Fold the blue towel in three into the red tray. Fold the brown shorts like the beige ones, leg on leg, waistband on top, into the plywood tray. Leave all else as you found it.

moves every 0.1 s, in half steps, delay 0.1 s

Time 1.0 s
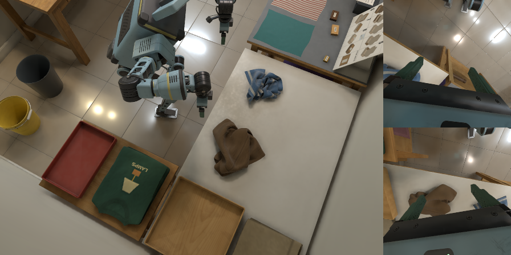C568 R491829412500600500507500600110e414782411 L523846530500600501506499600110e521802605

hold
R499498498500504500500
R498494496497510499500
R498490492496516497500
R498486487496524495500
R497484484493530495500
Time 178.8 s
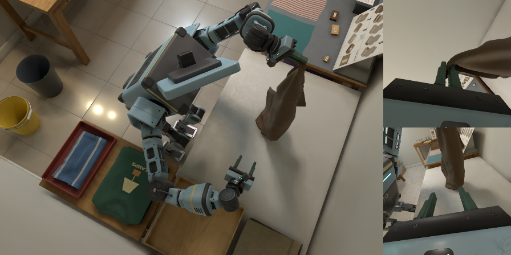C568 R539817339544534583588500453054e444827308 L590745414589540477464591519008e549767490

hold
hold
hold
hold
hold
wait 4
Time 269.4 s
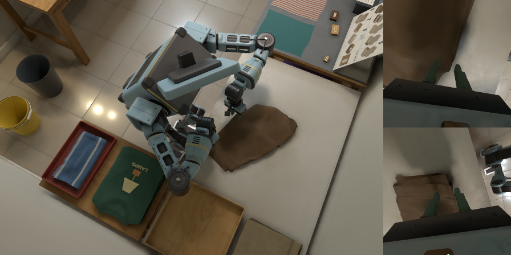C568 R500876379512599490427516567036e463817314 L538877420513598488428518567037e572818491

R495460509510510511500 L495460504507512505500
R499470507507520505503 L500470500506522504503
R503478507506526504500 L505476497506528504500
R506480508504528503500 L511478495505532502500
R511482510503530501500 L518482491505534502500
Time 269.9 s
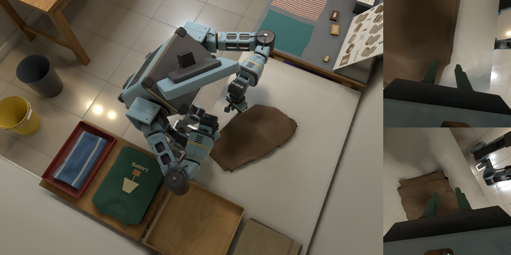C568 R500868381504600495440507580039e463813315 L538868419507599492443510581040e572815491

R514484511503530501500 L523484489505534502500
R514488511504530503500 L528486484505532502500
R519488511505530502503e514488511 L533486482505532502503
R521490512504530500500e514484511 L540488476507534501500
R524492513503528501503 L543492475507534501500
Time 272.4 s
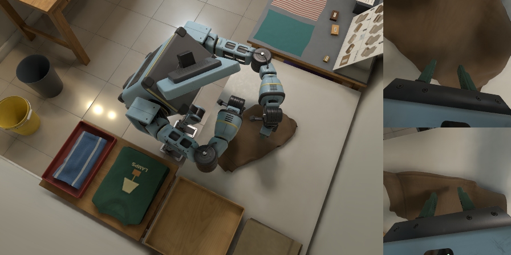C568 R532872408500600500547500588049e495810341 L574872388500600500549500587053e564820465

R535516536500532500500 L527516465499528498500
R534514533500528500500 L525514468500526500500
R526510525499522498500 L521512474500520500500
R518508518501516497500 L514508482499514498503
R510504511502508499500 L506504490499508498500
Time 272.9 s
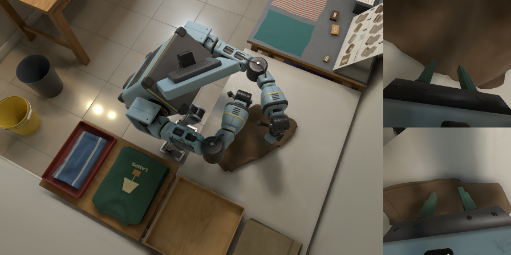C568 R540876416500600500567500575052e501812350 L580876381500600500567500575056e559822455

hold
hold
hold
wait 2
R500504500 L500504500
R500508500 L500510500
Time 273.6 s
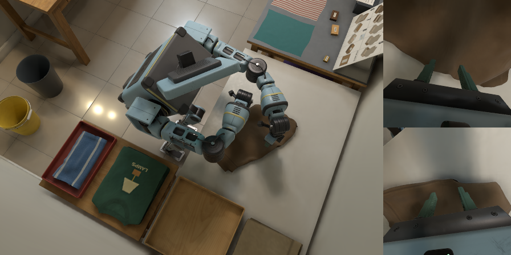C568 R540876416500600500567500574052e501813350 L580876380500600500567500574056e558822454

R500516500 L500516500
R500520500 L500520500
R500524500 L500524500
R498526501 L500524500
R500524500 L500524500
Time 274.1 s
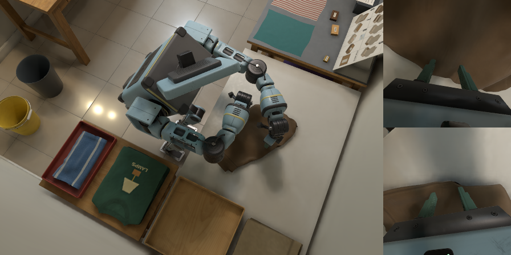C568 R540882417500600500567500574052e502816350 L580882380500600500567500574056e558825454

R500520500 L500522500
R500518500e500500500 L500516500
R500512500e501500502 L499512498500500500497
R500506500
hold
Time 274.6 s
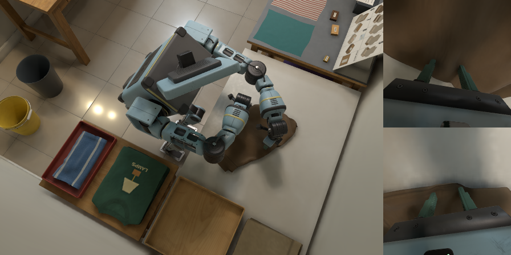C568 R540885416500600500567500574052e502817350 L580886380500600500567500574053e558828454

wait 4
L500500500500500500503
hold
L502502499
R500504500 L502504499500500500497
R500506500 L500504500
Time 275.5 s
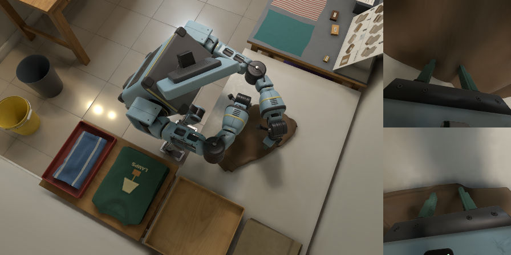C568 R540885417500600500567500574052e502817350 L580886380500600500567500574055e558828454

L500504500
R500506500
L500504500
hold
L500504500500500500503
R499506498500500500495 L500504500500500500497
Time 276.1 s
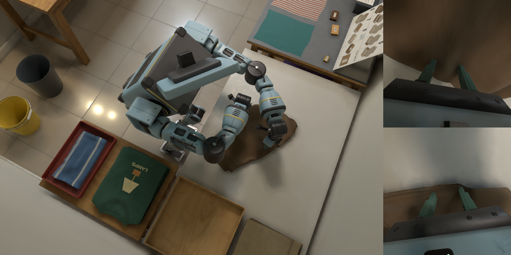C568 R540886417500600500567500574052e502818351 L580886380500600500567500574056e558828454

hold
hold
hold
R500504500500500500496 L500504500501500502495
hold
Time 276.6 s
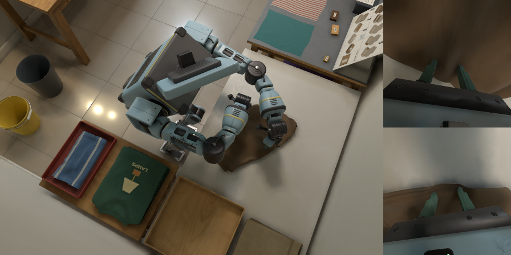C568 R540886416500600500567500574044e502818350 L580886380500600500567500574046e558828454

L500504500500500500500
R500506500500500500495 L500504500500500500495
hold
hold
R500504500500500500496 L502504499500500500496
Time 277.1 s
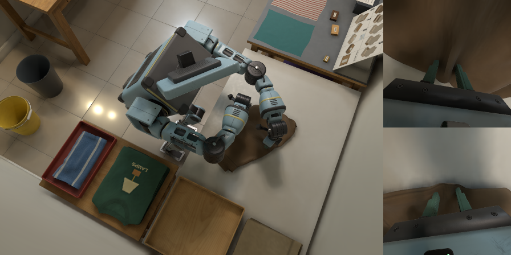C568 R540886416500600499567500574039e502818351 L580886380500600500567500574041e558828454

hold
hold
R500506500501500502495 L500504500500500500495
hold
hold
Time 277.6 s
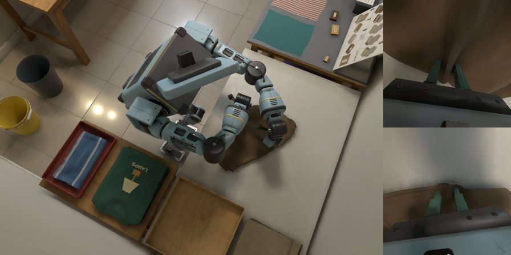C568 R540886416500600500567500574031e502818351 L580886380500600500567500574033e558828454

hold
R500506500500500500496 L502504499500500500495
hold
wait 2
R500506500500500500495 L501506502500500500496
hold
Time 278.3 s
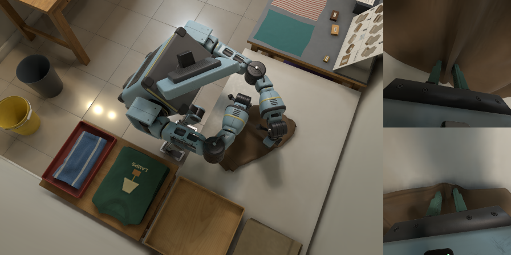C568 R540886416500600499567500574024e502818351 L580886380500600500568500574025e558828454

hold
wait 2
R502500499 L502500499
hold
L500502500
R500502500
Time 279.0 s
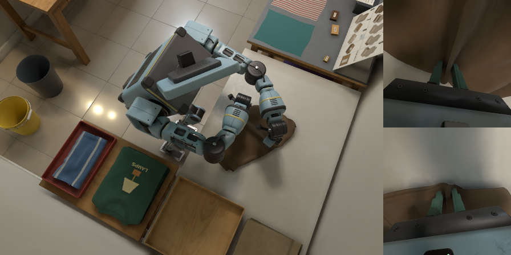C568 R540885416500600499567500574023e502817351 L580886380500600500568500574024e558828454

hold
R500502500500500500497 L502502499500500500497
R500504500 L500504500500500500505
R500506500 L500506500500500500490
hold
R500506500500500500490 L503506501500500500494
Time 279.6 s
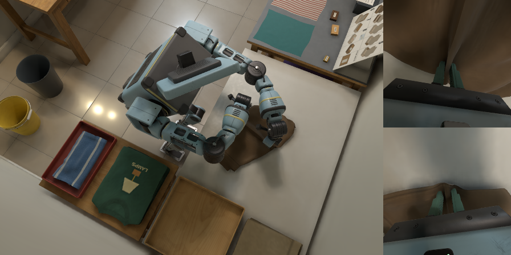C568 R540885416500600499567500574021e502818351 L580886380500600500568500574013e558828454

R500506500500500500490 L502506499500500500494
R500506500500500500494
R500506500500500500494
R500506500501500502495
R500508500501500502495
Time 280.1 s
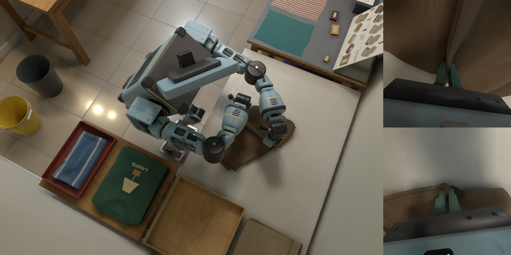C568 R540885416500600499567501574009e502817351 L580886380500600500568500574009e558828454

hold
R501508502
hold
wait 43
R500498500 L500496500
R500486500 L500484500
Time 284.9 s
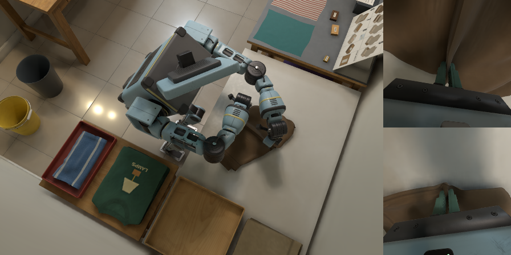C568 R540885416500600499568501574008e502817351 L580886380500600500568500574009e558827454

R500472500 L502468499
R500456500502498499500 L502456499
R501446502 L500446500
R500444500 L500442500500498500500
R500442500e494464501 L501442502e497484499
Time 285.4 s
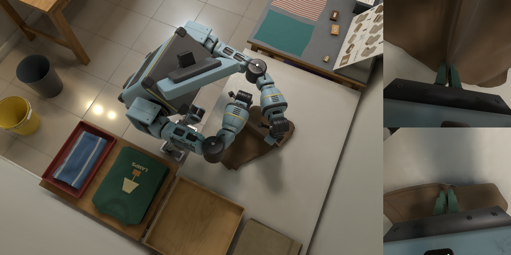C568 R540874416500600500567500574007e501812350 L580875380500600500567500574008e558821454

R499442498 L502442499e495472498
R499442498500498500500 L502444499500498500500e493460495
R499440498498496501500 L503440501498494501500
R499438498499494503500 L503438501498494501500
R499440498499494503500 L504440505498494501500
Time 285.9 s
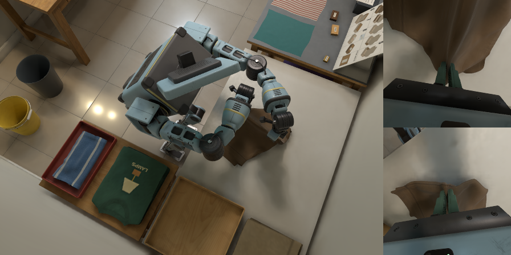C568 R540858416500600499565501576007e499803350 L580859380500600499565501576008e557812453

R500440496498494501500 L506440504498494501500
R497440495498492501500 L507440505499494503500
R497444495498494501500e492470506 L507444505499494503500
R499446494496494502500e491466509 L510446506498492501500
R499452494495490504500 L508452507496490502500
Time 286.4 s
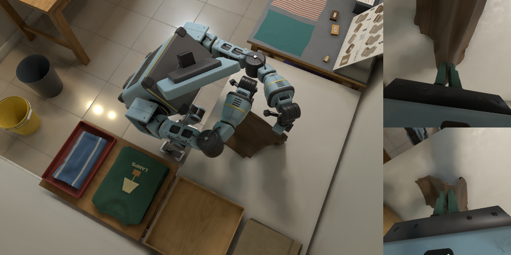C568 R539842414499600498560502580007e497795352 L582843382498600497560503580008e554804452

R499456494495488504500 L508456507495488503500
R499458489493484503500 L513458509492484502500
R498460487488482503500 L514460511490482503500
R500462487488480503500 L516460515489480505500
R502462486489480505500 L519462517489480505500
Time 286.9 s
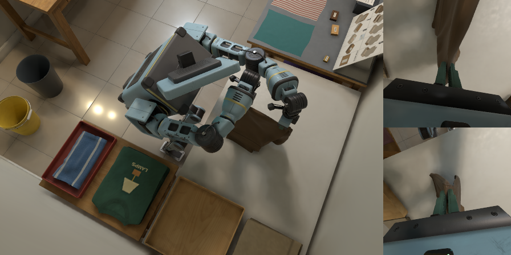C568 R539830412496599490548510587007e497789356 L585831384496599490548511587008e555799456

R503464483489480505500 L520464519488480503500
R504466480488480503500e490468516 L520466519488480503500
R504468480488480503500e484460517 L521466521489480505500
R504468480489480505500e488470517 L519468522489480505500
R505472482489480505500 L519472522489480505500
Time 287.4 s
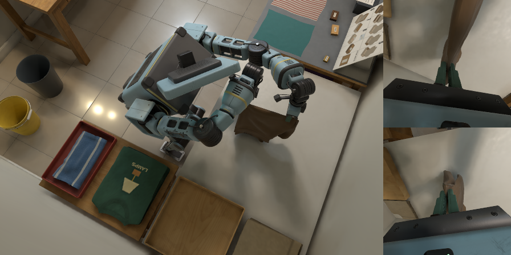C568 R540820406495598479530521593007e494782360 L591821390495598479530522593008e559796464

R507474483488480503500 L519474522488480503500
R507478483488480503500 L517478521490480503500
R507478483488482503500 L514480520490480503500
R509480482487482502500e492482511 L513480518487480502500
R510484484488482499500e488478508 L514482520487480500500
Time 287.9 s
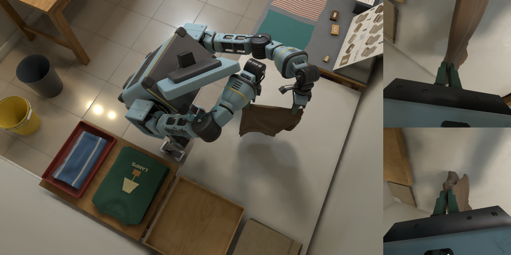C568 R542814402497595468511532594007e493778364 L596815395497595468511532594008e563796475

R507490492493488499500 L514482520488480499500
R503496496497494499500 L512484516488482499500
L507490510493490499500
L503498505497496499500
hold
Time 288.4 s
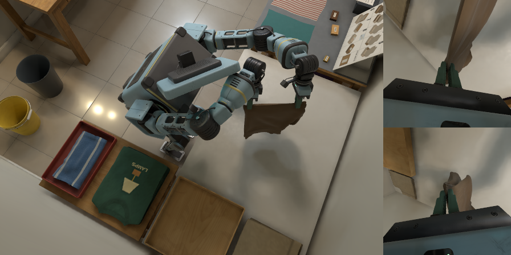C568 R544812400500593464504536593007e492777364 L598811399503591460498540591008e566796483

hold
hold
hold
hold
hold
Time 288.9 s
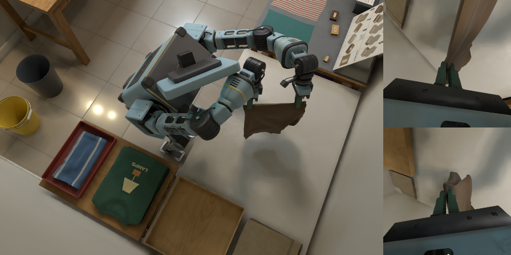C568 R544812400500593464504536593007e492777364 L598811399503591459498541591008e566796483

hold
hold
hold
hold
hold
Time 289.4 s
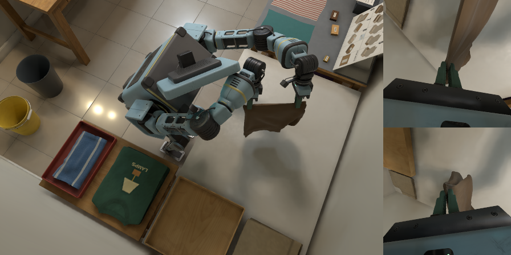C568 R544812400500593464504536593007e493777364 L598811399503591460498541591008e566796483

hold
hold
hold
hold
hold
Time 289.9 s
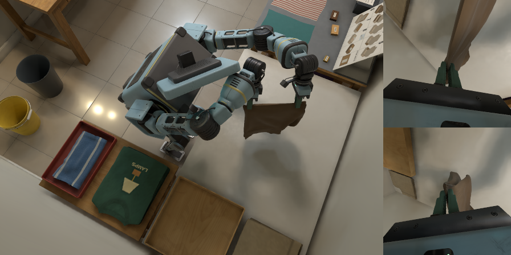C568 R544812400500593464504536593007e493777364 L598811399503591460498541591008e566796483

hold
hold
hold
hold
hold
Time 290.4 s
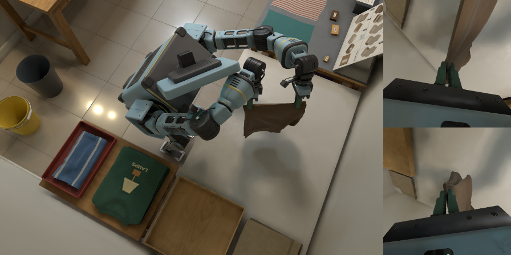C568 R544812400500593464504536593007e493777364 L598811399503591460498541591008e566796483

hold
hold
hold
hold
hold
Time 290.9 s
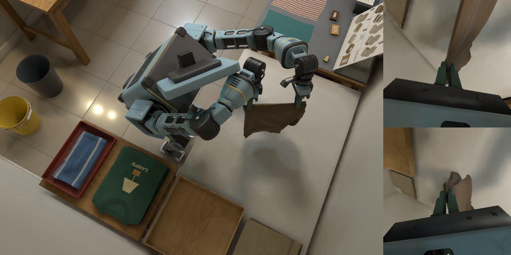C568 R544812400500593464504536593007e493777364 L598811399503591460498541591008e566796483

hold
R502498495496498502500 L505498496498498501500
R507498488494496501500 L509498491496498500500
R514496482489494501500e497494508 L514500489493496499500
R517494476487492502500e496490511 L518500487489494501500
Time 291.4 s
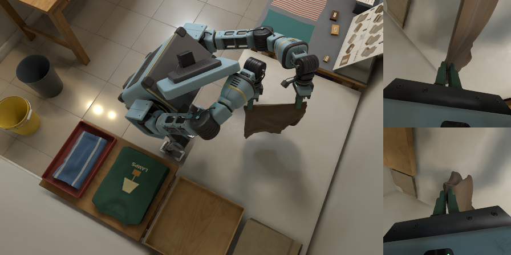C568 R544812398501592462503538592007e493777364 L599811399503591458498542591008e566796482

R518492473486488502500e495490509 L518498487487494502500
R519492471483488502500e495492507 L516496488487494502500
R517494470484488499500 L511498490489492501500
R515492471484486499500 L506498495488490499500
R513490472486484498500 L503494496488488497500
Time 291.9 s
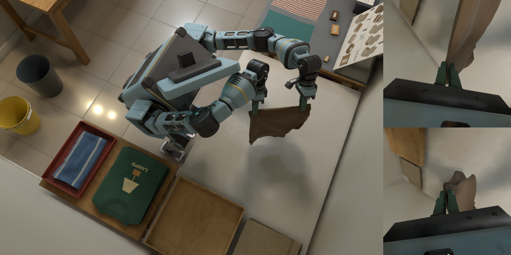C568 R550810390505586449493551585007e491774366 L604811395505586449491551585008e567799484

R513490476488484497500 L502492499488486497500
R512490474488484497500 L501492502488484497500
R512490474488484497500 L502492504488484497500
R510490475488484497500 L502488504486484498500
R507490477488484497500 L502486504486486498500
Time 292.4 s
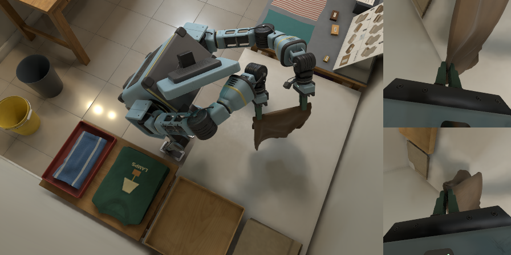C568 R553808384514580441482561578007e490773363 L604810395515580441482560578008e569801490

R505488478488486497500 L501486506488486497500
R504488480488488497500 L501488506490486498500
R502492486492490497500 L499490507493490499500
R500494491496492500500 L499492507495494498500
R500496496
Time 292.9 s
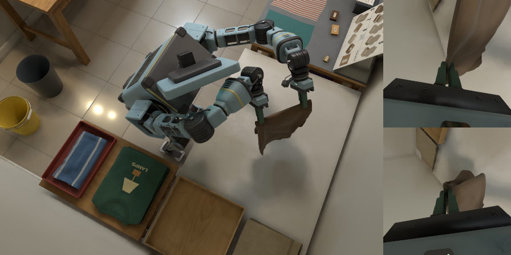C568 R554806378525572436474569568007e486772359 L605806397525573436474569568008e570801497

L500498500497498499500
hold
hold
hold
hold
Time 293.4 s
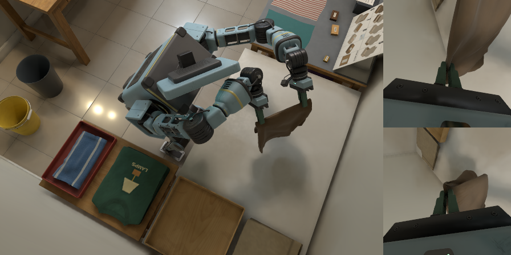C568 R554805377525572435473569567007e486772359 L605806397526572435474570567008e570802498

hold
hold
hold
hold
hold
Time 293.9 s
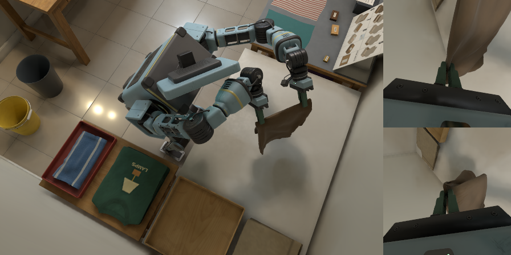C568 R554805377525572435473569567007e486772359 L605806397526572435474570567008e570802498

hold
hold
hold
hold
hold
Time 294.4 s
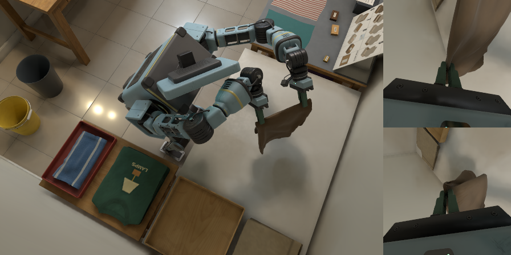C568 R554805377525572435473569567007e486772359 L605806397526572435474570567008e570802498

hold
hold
hold
hold
hold
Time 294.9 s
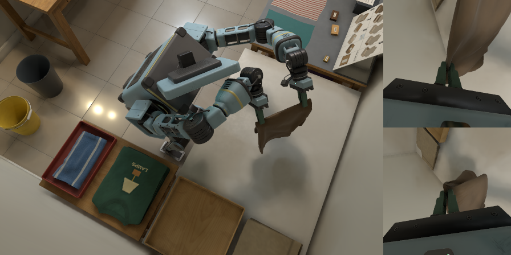C568 R554805377525572435473569567007e486772359 L605806397526572435474570567008e570802498

hold
hold
hold
hold
hold
hold
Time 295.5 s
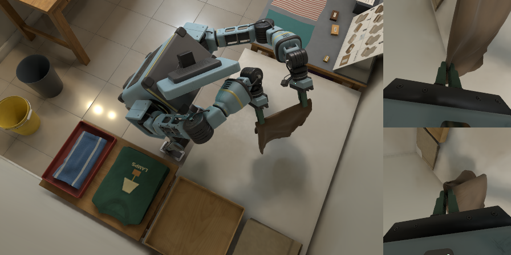C568 R554805377525572435473569567007e486772359 L605806397526572435474570567008e570802498

hold
hold
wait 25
B501499495
B502498486
B503496475
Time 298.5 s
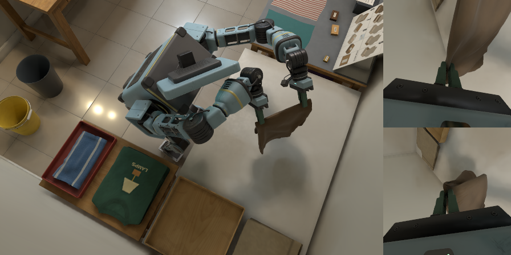C568 R554805376524572435474569567007e484772358 L604806395525572435474570567008e571802495

B505495465
B507493456
B508492447
B508491440
B509490434
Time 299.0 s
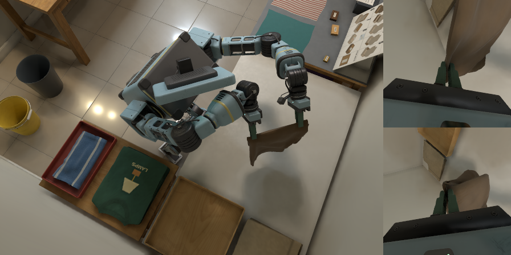C568 R540805354513572432485569571007e467772346 L593806364514572432485570570008e577802466

B510489429
B510488425
B510487423
B510487423
B510488423
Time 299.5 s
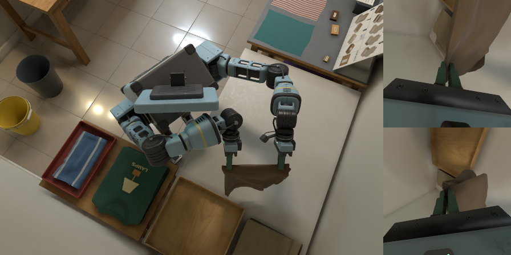C568 R509805322494572431506569572007e436772335 L563806317494572431506570572008e575802418

B510489426
B510489429
B509490435
B508491442
B507492450
